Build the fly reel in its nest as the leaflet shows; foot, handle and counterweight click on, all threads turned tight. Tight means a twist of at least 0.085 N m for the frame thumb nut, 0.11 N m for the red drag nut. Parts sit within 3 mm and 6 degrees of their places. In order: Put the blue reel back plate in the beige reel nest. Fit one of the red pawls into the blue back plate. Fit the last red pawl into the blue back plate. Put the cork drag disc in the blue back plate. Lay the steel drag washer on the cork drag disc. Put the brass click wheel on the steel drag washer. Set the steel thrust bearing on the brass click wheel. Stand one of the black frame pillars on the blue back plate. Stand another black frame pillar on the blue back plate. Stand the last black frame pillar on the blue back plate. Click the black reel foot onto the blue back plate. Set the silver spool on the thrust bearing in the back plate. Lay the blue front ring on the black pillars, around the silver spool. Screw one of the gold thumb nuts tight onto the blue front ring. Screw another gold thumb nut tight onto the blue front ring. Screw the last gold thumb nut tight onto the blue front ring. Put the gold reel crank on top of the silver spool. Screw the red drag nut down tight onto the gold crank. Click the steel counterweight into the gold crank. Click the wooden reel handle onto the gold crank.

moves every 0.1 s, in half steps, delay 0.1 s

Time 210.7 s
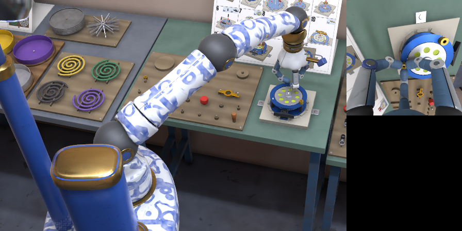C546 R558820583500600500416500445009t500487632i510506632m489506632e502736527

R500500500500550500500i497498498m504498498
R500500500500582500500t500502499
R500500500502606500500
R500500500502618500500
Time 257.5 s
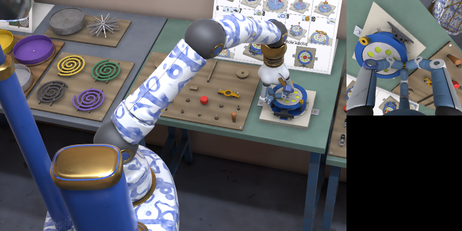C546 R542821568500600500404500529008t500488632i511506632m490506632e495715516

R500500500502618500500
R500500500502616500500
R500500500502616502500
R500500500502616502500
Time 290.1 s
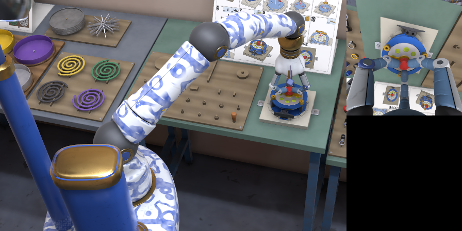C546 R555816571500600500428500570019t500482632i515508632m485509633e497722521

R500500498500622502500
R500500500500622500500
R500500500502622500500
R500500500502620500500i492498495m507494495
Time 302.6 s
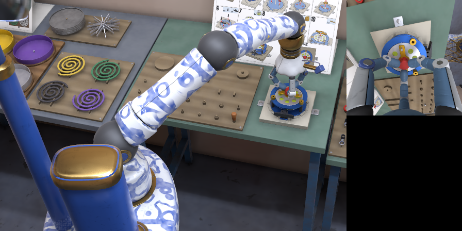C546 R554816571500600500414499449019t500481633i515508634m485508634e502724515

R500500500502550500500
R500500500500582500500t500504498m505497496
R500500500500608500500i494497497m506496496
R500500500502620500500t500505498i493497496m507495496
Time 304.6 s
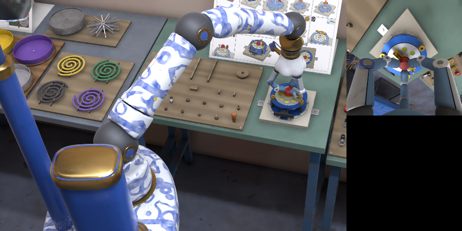C546 R555816571500600500599500486019t500482632i515508633m486509633e488723534

R500500500500620500500
R500500500500620500500
R500500500500620500500
R500500500502622500500
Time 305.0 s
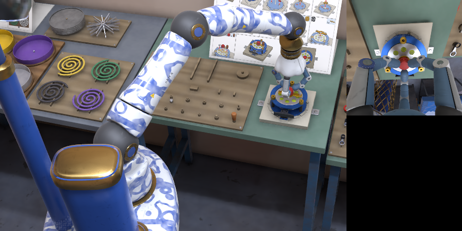C546 R555816571500600500553500415019t500482632i515508633m486509633e485725539

R500500500502620500500i492498495m506494495
R500500500500620502500
R500500500500616502500t500504498i494498497m505495497
R500500500500596500500t500501499i498499499m502499499
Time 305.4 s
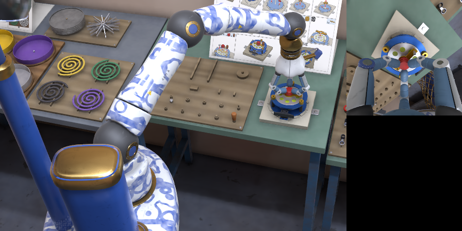C546 R555816571500600500469500405019t500482632i515509632m485508633e483727543

R500500500500568500500t500499500i501500500m500501500
R500500500500514500500t500498500i502500500m499501500
R500500500500464500500t500497500i503501500m498501500
R500500500500420500500t500497500i503502500m497501500
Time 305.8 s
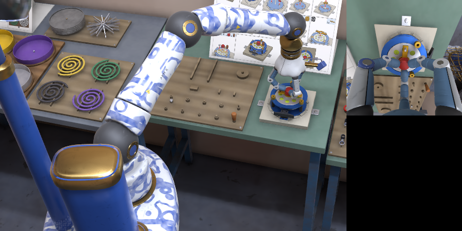C546 R555816571500600500430500429020t500481632i515508632m485509633e482729545

R500500500498392498500t500496500i504503500m495503500
R500500500500380498500
R500498500500378500500
R500498498498378500500
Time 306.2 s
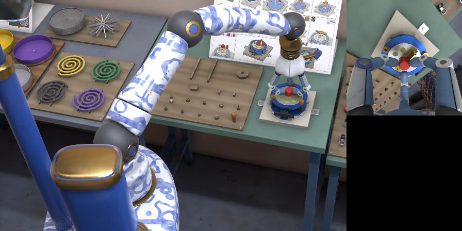C546 R555817571500600500491500400029t500477632i519511632m481511633e484727542

R500500500498380498500
R500500500500380500500
R500500500500378500500
R500500498500380500500
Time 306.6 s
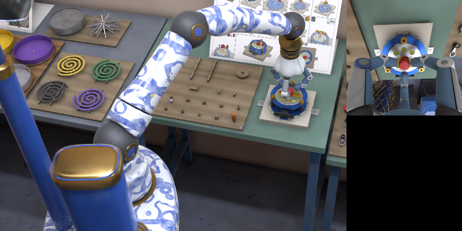C546 R555817571500600500562500422031t500476632i520512633m480512633e486724537

R500498500500380500500
R500498500498380500500
R500500500498380498500
R500500500500380500500
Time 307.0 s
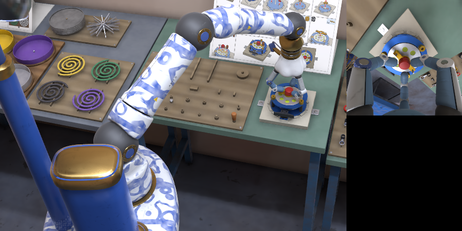C546 R555816571500600500600500498031t500476632i520512633m480512633e489723533

R500500500500378500500
R500500500498378500500
R498500500498380500500
R500500500498380500500
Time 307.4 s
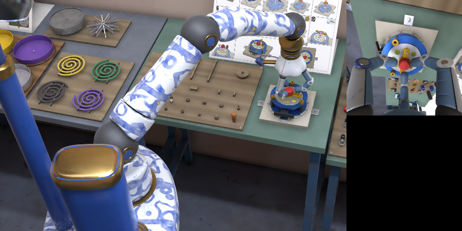C546 R555817571500600500557500582031t500476632i520512633m480512633e492722528

R500498500500384500500t500504500i498499500m503498500
R500498500500402500500t500506500i496498500m505497500
R500500500500430500500
R500500500500462500500t500504500i496497500m505497500
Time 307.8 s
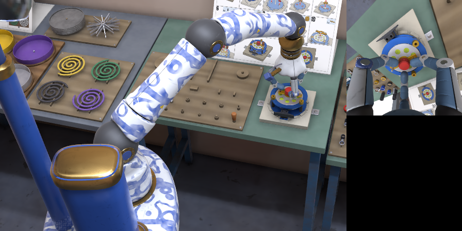C546 R555816571500600500480500598027t500479632i519511633m482511633e495722524

Rt500503500i496497500m505497499
Rt500503500i496497500m500500499
Rt500499500i498499500
R498502500500504500500t500501498i496498497m504497497
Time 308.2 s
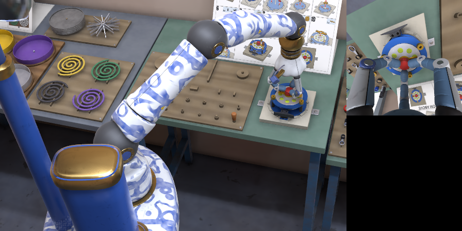C546 R555816571499600500463499593019t500483633i515508633m485509633e496722523

R500502500500524500500t500503497i495497496m507496496
R500500500500548500500t500504497i494497496m508495496
R500500500500578500500i493497496m508495496
R500500498500600500500t500505497i492497495m509494495
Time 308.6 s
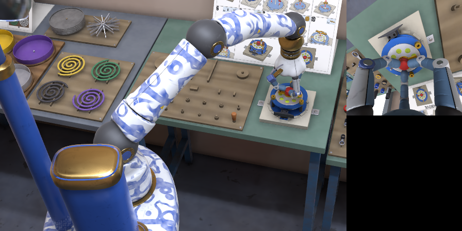C546 R555817571500600500480500598019t500482632i515508633m485509632e495722524

R500500498500612500500t500506497i491496495
R500500498502612500500i490496494m510493494
R500500500502600500500t500507496i489496493m511493493
R500500500500586500500i488495492m511492492
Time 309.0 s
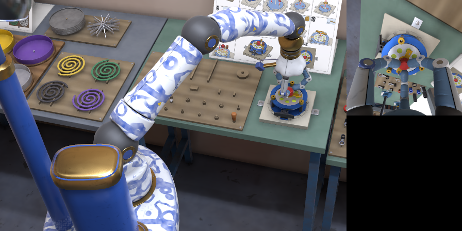C546 R555817571500600500553500585019t500483632i515507633m485510633e492721528

R500500500500576502500t500508495m512491492
R500500500502574502500i486495491m512491491
R500500500502574500500m512490491
R500500500500576500500t500510494i484496490m512488490
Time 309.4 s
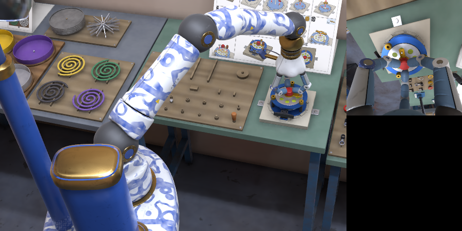C546 R555816571499600500591501542019t500482633i517506633m486511633e491722531

R500500500500576500500i483496489m512487489
R498500500500576500500t500511493m512485489
R498500500500576500500i482496488m512484488
R498500500500578500500t500512492i481495487m512482487
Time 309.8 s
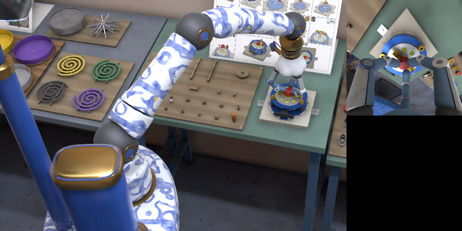C546 R555816571500600500600500496019t500482633i516506633m488513633e489723534

R498500500502578500500
R498500500502576500500i483495488m509478487
R498502500500576500500
R498502500500576500500i485496489m506476487
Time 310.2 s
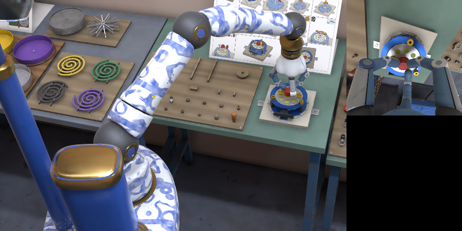C546 R555816571500600501579500438018t500481633i513507632m491516632e487724537

R496502500500576500500
R494502499500572502500t500514491i487497492m504475488
R496502500500546500500i495495496m507484489
Rt500513492i501498501m504484491
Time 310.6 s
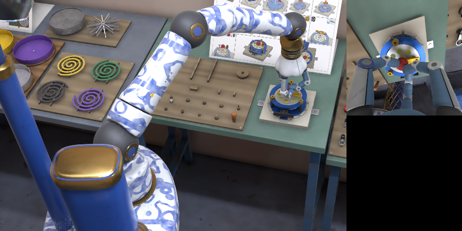C546 R555816570500600500542500409011t500480633i502504624m496515631e485725539

hold
Rt500515492i499499501m505483492
Rt500511495i498501503
Rm508491494
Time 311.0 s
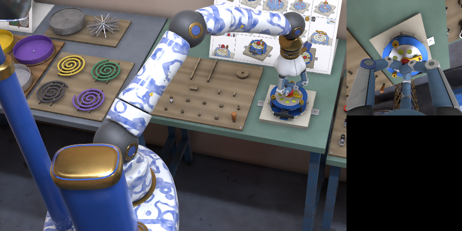C546 R555817571500600501529500404001t500486630i501498621m497508627e485725540

Rt500509495i500503504m505492495
Rt500501498i509508507m496497499
R502500496500484500500t500493500i517513510m486503503
R502500496498462500500t500491501i520514510m483504504
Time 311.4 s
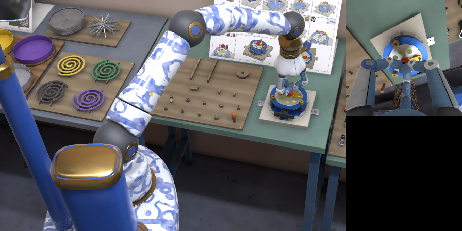C546 R555816571500600500529500404001t500486632i501497623m497508629e484725540

R500500498498432500500t500490501
R500502498498404500500t500495500m489504503
R500502500500388500500t500498500m493502502
R500500500500384500500t500501500m498500500
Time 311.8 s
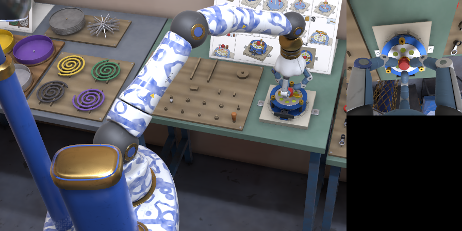C546 R555817571500600500567500426029t500476633i519511632m481512632e486724538

R500498500500382500500
R500498500500384500500
R500498500498384500500
R500500500498384498500
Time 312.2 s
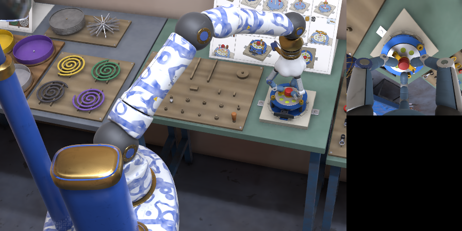C546 R555816571500600500600500500031t500477633i520511633m479512633e489723533

R500500500500384500500
R500500498500386500500
R500500500498384500500
R500500500498384500500
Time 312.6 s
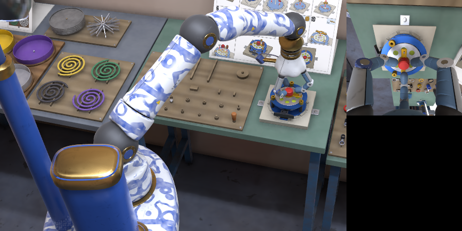C546 R555817571500600500567500574031t500477633i520511633m479512633e492722529

R500500500498384500500
R500498500500384500500
R498498500500386500500
R500500500498386500500
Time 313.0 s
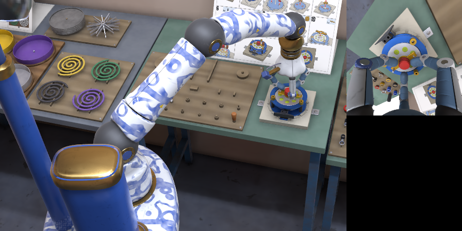C546 R555817571500600500489500599031t500477633i520511633m479512633e495722525

R500500500498384498500
R500500500500384500500
R500498500500384500500
R500500500498386500500t500501500i499500500
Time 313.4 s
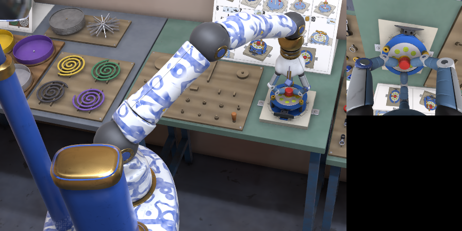C546 R555816571500600500419500558031t500477633i520511633m479512633e498722521

R498500502498398498500t500505500i496498500m504498500
R500500500500420500500
R500500498500452500500t500505500i496498500m504498500
R500500498500480500500t500504500i496498500m504498500
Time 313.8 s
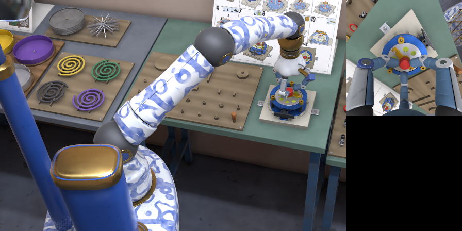C546 R555816571500600500400500490025t500480633i518510633m482511633e501723517

Rt500503500i496498500m504498500
Rt500503500i496497500m504497500
Rt500499500i500500499m504497500
R500502500500516500500t500502498i496498497m503498498
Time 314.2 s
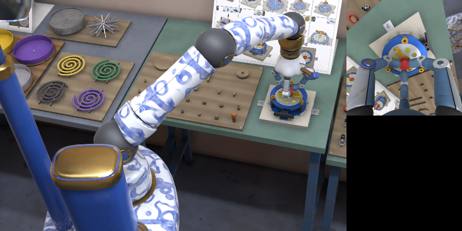C546 R555816571500600500402500481019t500483633i515509634m485509633e501723517

R500502500500538500500t500506495i491495493m509495493
R500502500500570500500t500511493i486492490m513492490
R500500500502600500500t500510493m512491490
R500500500502618500500t500509494i485495491m510490491
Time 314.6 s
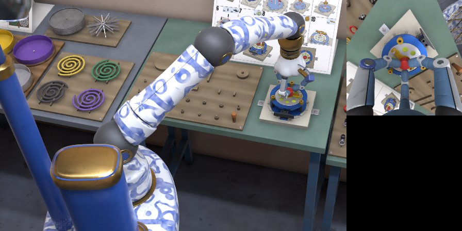C546 R555816571500600500400500508019t500483633i517507633m486511633e500723518

R500500500502624500500i485497492m509489491
R500500502502622502500i484499492
R500500502502622502500i482502492m510487490
R500500502500624500500t500510494i482500490m513487489
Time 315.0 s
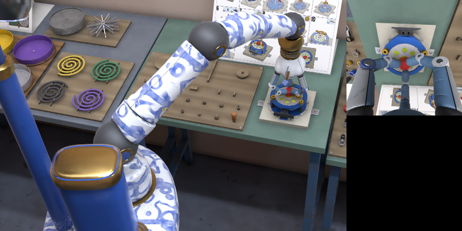C546 R555816571500600500440500580019t500483633i517504633m486511633e497722522

R500500500500624500500t500511492i481497488m514487487
R500500500502622500500t500510494i484495490m513488489
R500502500502622502500t500509494i487496492m510489491
R500502500500612502500
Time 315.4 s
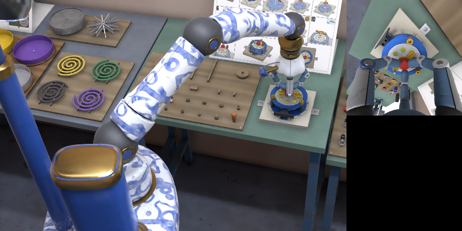C546 R555816571500600500524500597019t500483633i515508633m485510633e493721527

R500500500500594500500i486497491m511488490
R500500500500580500500t500510493i484496490m513488489
R500500500502576500500t500512492i483495488m514487487
R500502500502576500500i482494488m515488487
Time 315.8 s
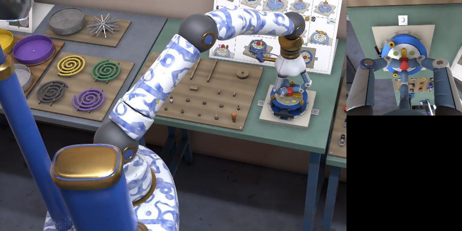C546 R555816571500600500582500558019t500483633i515508633m485509633e491722531

R500502500500576500500
R500500498500576500500
R500500498500576500500
R500500500500576500500i481495487m514485486
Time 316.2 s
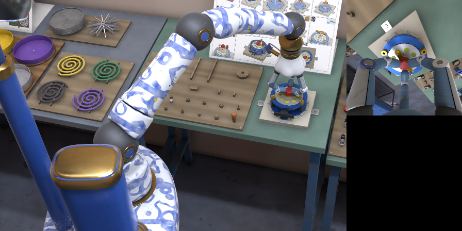C546 R555816571500600500600500507019t500483633i516508633m486510633e489722533

R500502500500576500500
R500502500502576500500
R500502500502576500500
R500500500500576502500
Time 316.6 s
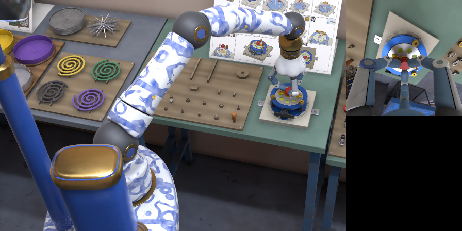C546 R555816571500600500589500455019t500483633i516508633m485509633e487723536

R500500500500576502500
R500502500500576500500
R500502500500576500500
R500502500500558500500
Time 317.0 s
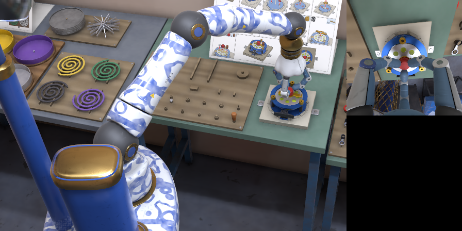C546 R555816571500600500553500415018t500483633i516508633m485509633e486725539

R500502500500528500500
hold
Ri480496487m514487487
Ri481495487m515489487
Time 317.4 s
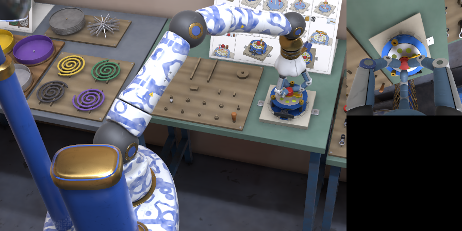C546 R555816571500600500529500404019t500483633i516508633m485508633e485726540

Rt500506497i490498495m507494495
Rt500499500i500499500m501500500
Ri501500500m499500500
Rt500498500i502501500m498501500
R500500500500498500500t500497500i503502500m497502500
Rt500496500i504503500m496502500
Rt500495500i504503500m496503500
Rm497502500
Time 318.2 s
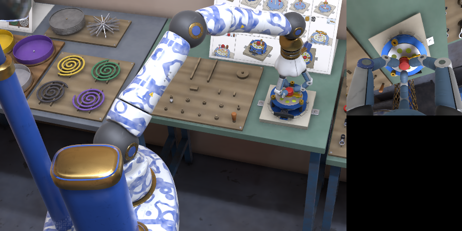C546 R555816571500600500530500405026t500479633i519510633m482510633e485726540

R500500500i501502500
hold
R500492500
R498482500t500503500i498499500m502499500
R488478501500498500500t500502499i498499499m502499499
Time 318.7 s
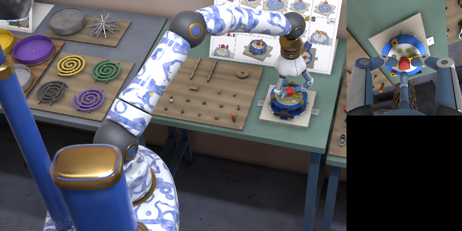C546 R555816571500600500530500405031t500476633i521512633m480512633e485725540

R474484504500494500500t500506497i493496496m506496496
R449494508500490500500t500503500i497498500m503498500
R427502512500486500500t500503498i495497497m505498498
R406508514500482500500t500498501i501500501m499501502
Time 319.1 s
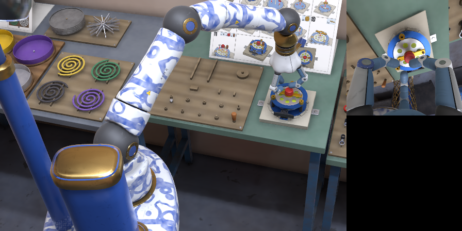C546 R551813571500600500533500405023t500480632i517510631m483510631e480720540

R396514515500478502500t500501499i497499499m502499499
R390518517498478502500t500504498i493496497m506496497
R390518517498478502500t500501501i501501501m499500501
R390518517500478500500
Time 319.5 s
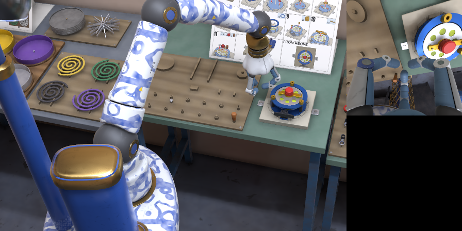C546 R532815574500600501545501411020t500481631i515508631m485509631e467711540

R392520517500478500500
R392520517500478502500
R390520517498478502500
R392518517498478502500t500499500
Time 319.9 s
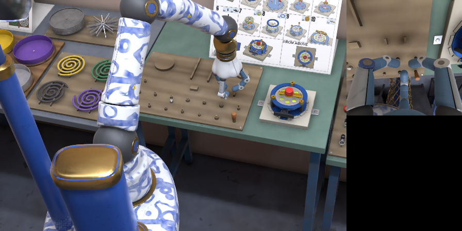C546 R506820578500600501560500420021t500482633i516509632m484509632e455705539

R390518517500478502500
R392518517500478500500
R392520517500478500500
R398518515500480502500
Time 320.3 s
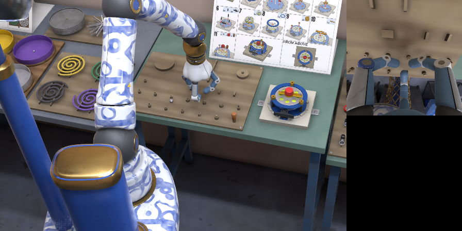C546 R483824581500600500572500431022t500481633i516509632m484509632e445702539

R413514513500484502500
R435510511500488502500
R459508507500492500500
R480504502
